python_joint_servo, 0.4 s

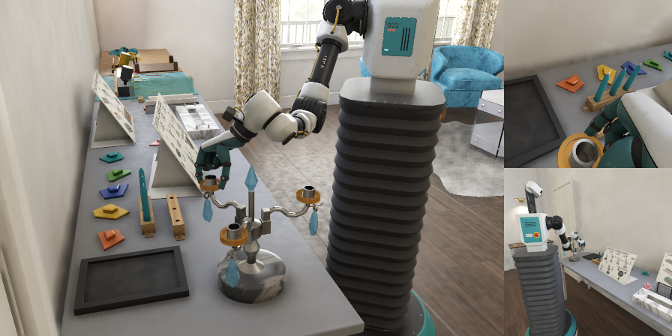R joints 32 9 73 -32 -94 105, 550 -418 227, 36 -8 -93, -29 -96 -3, 36, tips 15 8 124, 15 74 125, 6 45 63, -10 43 56, -22 41 51. Torso joints 447. Base. Camera 1474 -28 697, -88 -26 -40, -29 96 0
arm.servo_j([0.562, 0.151, 1.279, -0.554, -1.642, 1.830])
arm.gripper.move(0.036)
arm.move_thumb(0.015, 0.008, 0.124)
arm.move_index(0.015, 0.074, 0.125)
arm.move_middle(0.006, 0.045, 0.063)
arm.move_ring(-0.010, 0.043, 0.056)
arm.move_little(-0.022, 0.041, 0.051)
torso.move(0.447)
base.move(0.000, 0.000, 0.000)

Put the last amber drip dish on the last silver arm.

arm.servo_j([0.563, 0.152, 1.276, -0.554, -1.639, 1.831])
arm.gripper.move(0.046)
arm.move_thumb(0.015, 0.000, 0.124)
arm.move_index(0.014, 0.085, 0.126)
arm.move_middle(0.006, 0.044, 0.065)
arm.move_ring(-0.010, 0.042, 0.057)
arm.move_little(-0.021, 0.041, 0.052)
base.move(0.000, 0.000, 0.001)
